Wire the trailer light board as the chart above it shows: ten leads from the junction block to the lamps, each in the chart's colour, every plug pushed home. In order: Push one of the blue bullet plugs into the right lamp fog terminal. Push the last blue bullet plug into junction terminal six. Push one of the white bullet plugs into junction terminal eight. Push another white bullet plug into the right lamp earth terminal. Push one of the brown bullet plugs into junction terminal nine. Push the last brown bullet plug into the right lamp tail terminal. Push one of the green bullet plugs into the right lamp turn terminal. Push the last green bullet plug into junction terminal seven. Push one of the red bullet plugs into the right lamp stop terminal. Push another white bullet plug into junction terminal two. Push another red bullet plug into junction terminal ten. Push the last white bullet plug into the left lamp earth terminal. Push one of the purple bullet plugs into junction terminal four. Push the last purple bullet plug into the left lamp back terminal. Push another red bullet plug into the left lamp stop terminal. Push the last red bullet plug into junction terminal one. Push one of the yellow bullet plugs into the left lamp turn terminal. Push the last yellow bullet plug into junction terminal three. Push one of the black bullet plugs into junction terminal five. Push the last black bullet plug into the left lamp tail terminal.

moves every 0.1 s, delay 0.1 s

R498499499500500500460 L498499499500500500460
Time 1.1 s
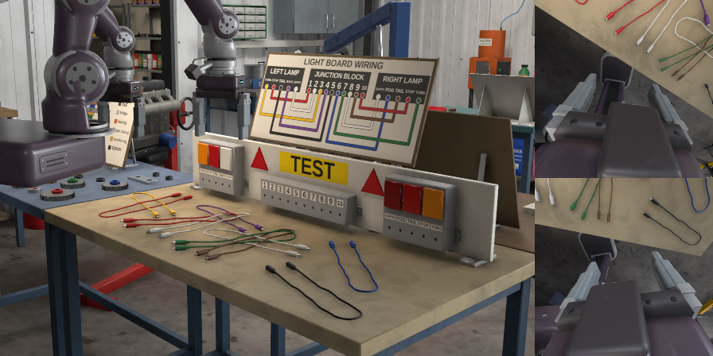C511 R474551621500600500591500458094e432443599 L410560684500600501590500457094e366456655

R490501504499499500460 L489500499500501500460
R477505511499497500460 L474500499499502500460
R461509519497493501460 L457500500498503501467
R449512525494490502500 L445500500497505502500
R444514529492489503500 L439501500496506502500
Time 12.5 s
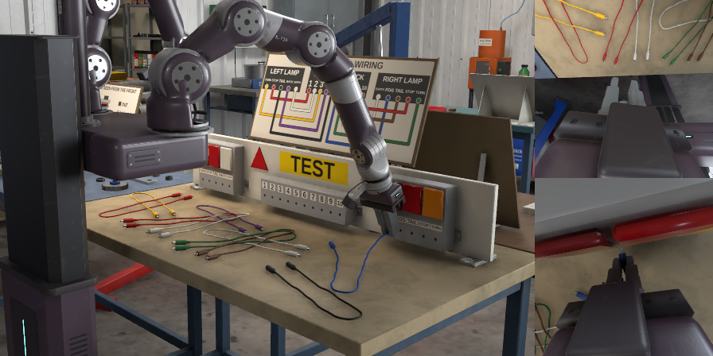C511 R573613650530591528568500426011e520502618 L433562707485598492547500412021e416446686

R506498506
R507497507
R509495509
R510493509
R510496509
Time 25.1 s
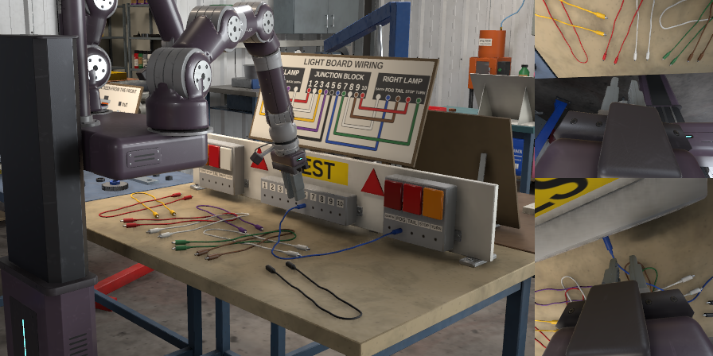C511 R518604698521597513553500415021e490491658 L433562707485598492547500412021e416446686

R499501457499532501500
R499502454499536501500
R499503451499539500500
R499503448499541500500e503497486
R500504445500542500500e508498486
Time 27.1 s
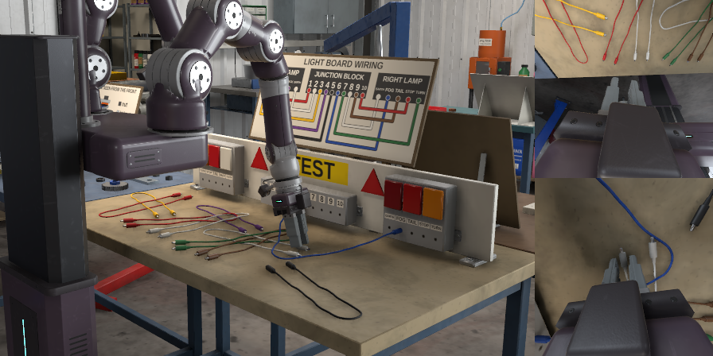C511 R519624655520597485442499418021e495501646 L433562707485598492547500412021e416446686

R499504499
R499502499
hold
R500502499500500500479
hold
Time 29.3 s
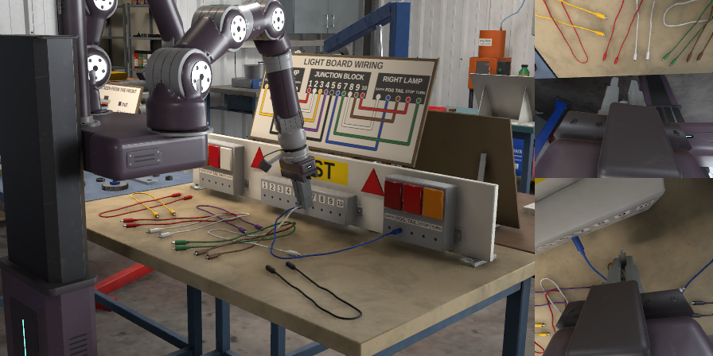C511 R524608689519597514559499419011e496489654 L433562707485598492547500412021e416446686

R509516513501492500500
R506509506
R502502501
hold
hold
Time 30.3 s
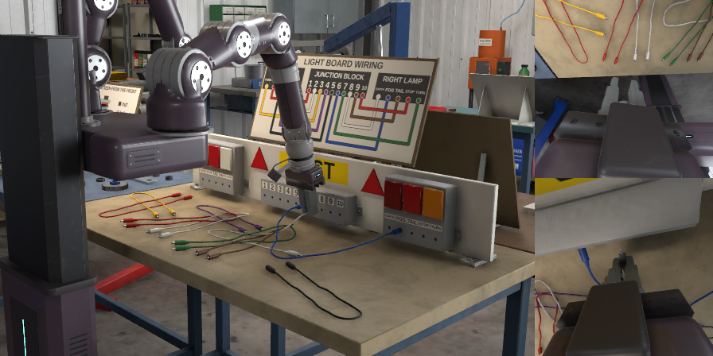C511 R528614695518597516568500426011e499497657 L433562707485598492547500412021e416446686

R504499502
R508498506
R507498507
R506499506
R506499505
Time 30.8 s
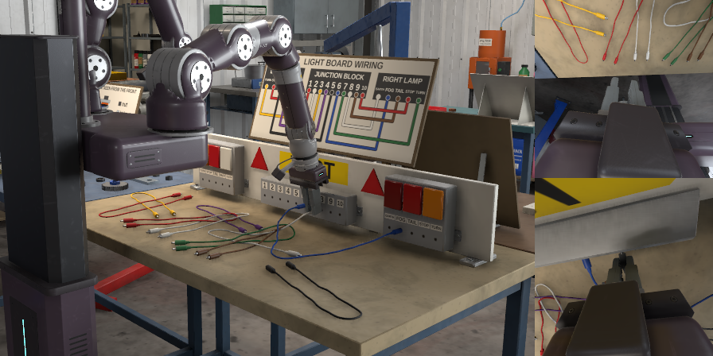C511 R530614697517597516568500426011e500498657 L433562707485598492547500412021e416446686

R508498506
R510495508
R511494509
R511497509
R511500509503500497500
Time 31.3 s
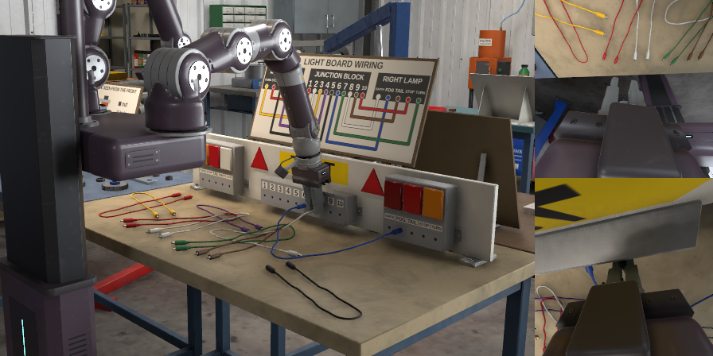C511 R532614699515598514568500427011e501501657 L432562707485598492547500412021e416446686

R509502506
R507501505
R504500502
R500498499
R499498498
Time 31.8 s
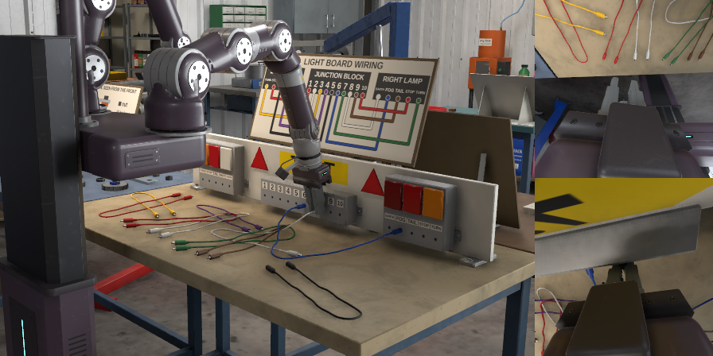C511 R532614699517597516568500427011e501501657 L433562707485598492547500412021e416446686

hold
hold
hold
R499498498500500500510
hold
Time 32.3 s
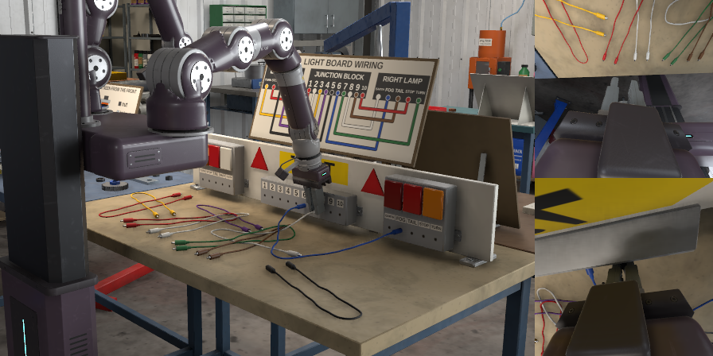C511 R532614699518597516568500427011e501500657 L433562708485598492547500412021e416446686

hold
hold
R499497498
R497487494500501499500
R493477488500502499500
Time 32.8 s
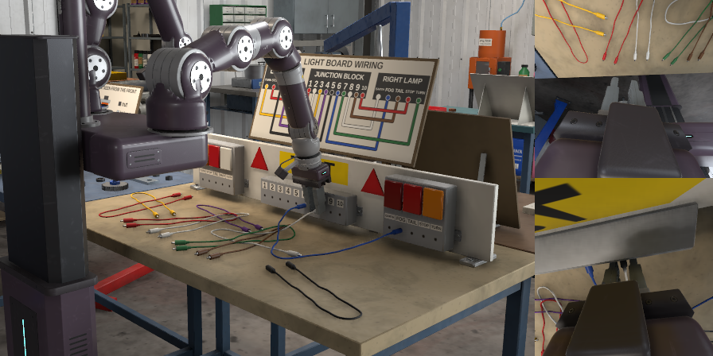C511 R532613698518597516568500426021e500499657 L433562707485598492547500412021e416446686

R490477481500507500500
R489482476501512500500
R491490476500513499500
R492495478500513499500
R493498478501514499500e495493495
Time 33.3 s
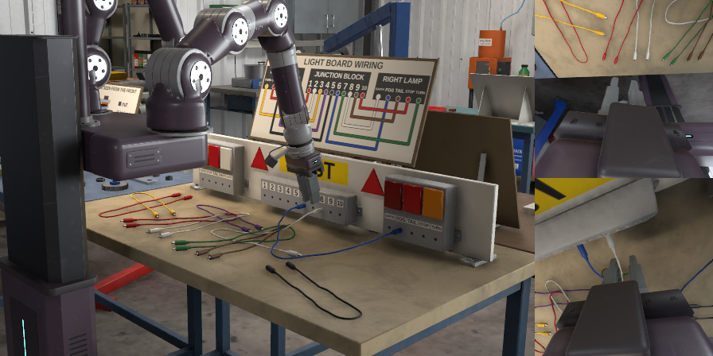C511 R528604688522597514555500416021e497487653 L433562707485598492547500412021e416446686

R493499477501515499500
R493500476500517498500
R492501474500519498500
R491501468501525497500
R490501463501531496500
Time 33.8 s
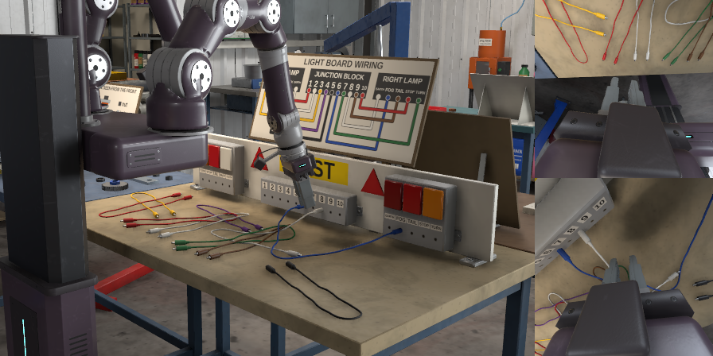C511 R524604674529595507521500402021e492485647 L433562707485598492547500412021e416446686

R488502456500536495500
R486503451499539495500
R486505447498541495500
R488507447497540495500
R493510457498531497500
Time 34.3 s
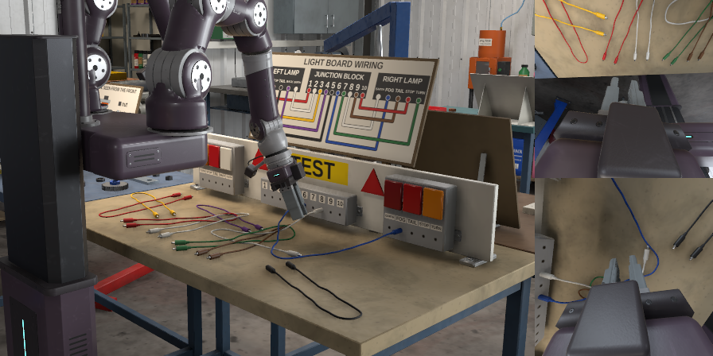C511 R518606650535592482454500411021e485488640 L433562707485598492547500412021e416446686

R499512471498520499500
R501509486499510500500
R500503494
hold
R499499499
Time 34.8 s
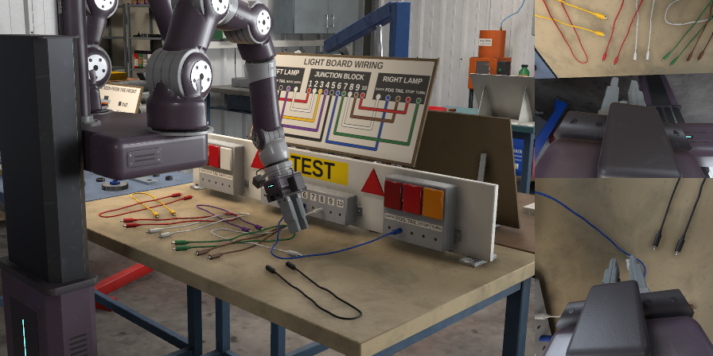C511 R518610642532591475438500421021e488491639 L433562707485598492547500412021e416446686

R498501500
R492510501
R487520502
R488526502e492526503 Le500499500
R491527501e493527500 Le500499500
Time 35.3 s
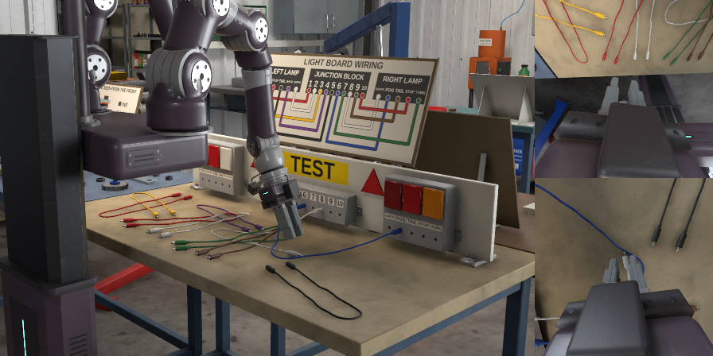C511 R514616643532591474438500421021e486495641 L433562707485598492547500412021e416446686

R495521500
R498514499
R500508500
R500505500
hold
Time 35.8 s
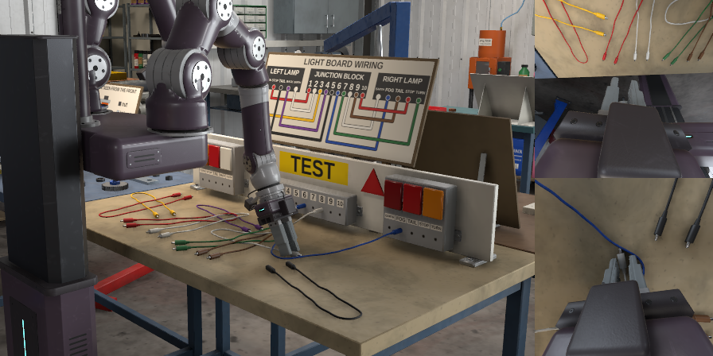C511 R513624643532591474438500422020e485505641 L433562707485598492547500412021e416446686

R499503499501499500480
R499503499
R501503500
hold
hold
